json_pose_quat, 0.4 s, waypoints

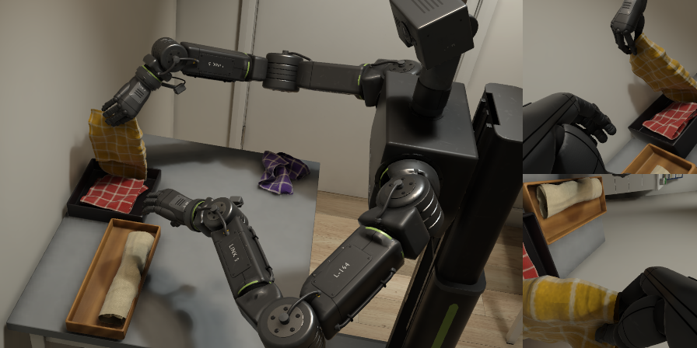R 715 -103 222, 67 -5 -74, -1 100 -8, 0, tips 11 33 105, 18 43 106, 2 45 107, -11 39 102, -23 40 92. L 539 103 154, 39 -32 -86, -83 30 -48, 43, tips 13 -12 104, 18 -67 105, 3 -67 105, -11 -68 102, -23 -69 92. Base. Camera 286 1093 1111, 5 -78 -63, -98 -15 11
{"right": {"position": [0.715, -0.103, 0.222], "rotation": [0.357, -0.019, 0.933, -0.037], "gripper": 0.000, "thumb": [0.011, 0.033, 0.105], "index": [0.018, 0.043, 0.106], "middle": [0.002, 0.045, 0.107], "ring": [-0.011, 0.039, 0.102], "little": [-0.023, 0.040, 0.092]}, "left": {"position": [0.539, 0.103, 0.154], "rotation": [0.076, -0.539, 0.801, -0.249], "gripper": 0.043, "thumb": [0.013, -0.012, 0.104], "index": [0.018, -0.067, 0.105], "middle": [0.003, -0.067, 0.105], "ring": [-0.011, -0.068, 0.102], "little": [-0.023, -0.069, 0.092]}, "base": [0.000, 0.000, 0.000]}

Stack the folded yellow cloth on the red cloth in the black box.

{"right": {"position": [0.710, -0.013, 0.136], "rotation": [0.355, -0.006, 0.935, -0.002], "thumb": [0.015, 0.058, 0.094], "index": [0.016, 0.029, 0.100], "middle": [0.004, 0.035, 0.102]}, "left": {"thumb": [0.013, -0.011, 0.104], "ring": [-0.010, -0.067, 0.102]}}
